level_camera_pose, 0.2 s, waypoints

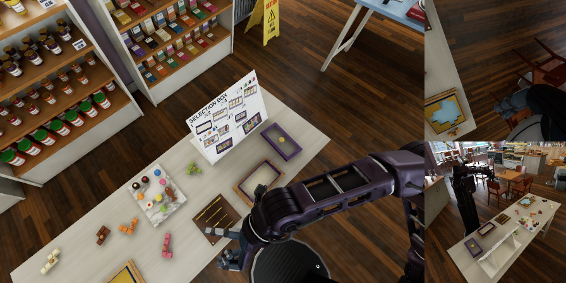R -28 532 -17, -93 36 -6, 31 68 -66, 81, tips 13 -11 103, 20 89 104, 6 90 105, -9 34 56, -18 33 50. Base. Camera 1008, -6 90 43, 100 6 0
R493633246407536494531568434081t500500500i500500500m500500500r500500500l500500500 B500500500

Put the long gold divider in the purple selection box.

R487660279437576513437459435081
